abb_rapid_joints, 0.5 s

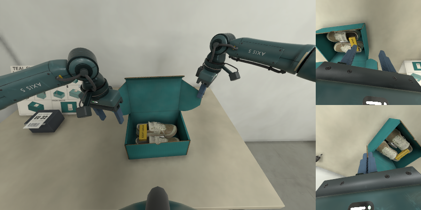R joints 103 33 -102 72 -74 82 -17, 574 -183 248, 5 13 -99, -82 58 4, 2. L joints 86 46 -76 113 -94 95 51, 439 163 240, 13 -6 -99, 26 96 -2, 62. Torso joints 423. Base. Head 0 39. Camera 115 0 562, 78 0 -63, 0 -100 0
T_ROB_R: MoveAbsJ [102.9,32.6,-101.7,71.7,-73.9,82.3,-17.0], vmax, fine, tool0;
T_ROB_R: g_MoveTo 2.2;
T_ROB_L: MoveAbsJ [85.8,46.0,-75.8,113.3,-94.0,95.2,51.0], vmax, fine, tool0;
T_ROB_L: g_MoveTo 61.8;
Set_torso [423.0];
Set_base [0.0,0.0,0.0];
Set_head [-0.1,38.9];

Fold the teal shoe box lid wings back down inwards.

T_ROB_R: MoveAbsJ [102.8,32.9,-101.4,71.7,-73.5,82.2,-17.3], vmax, fine, tool0;
T_ROB_R: g_MoveTo 0.3;
T_ROB_L: MoveAbsJ [91.0,41.6,-72.6,91.4,-89.8,99.0,17.6], vmax, fine, tool0;
